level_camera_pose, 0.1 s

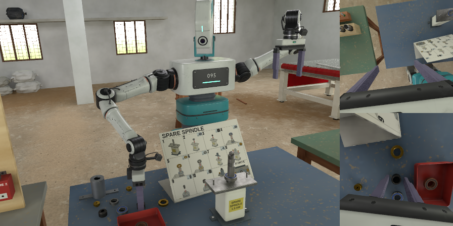R -144 667 944, 0 100 0, 12 0 -99, 53. L 550 212 1264, 0 100 0, -94 0 -33, 128. Base. Camera 689, -1 29 96, 100 4 0
R464667486500600500512500401053 L637553566500600500406500467128 B500500500

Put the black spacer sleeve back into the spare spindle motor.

R464668486500600500512500401053 L638553566
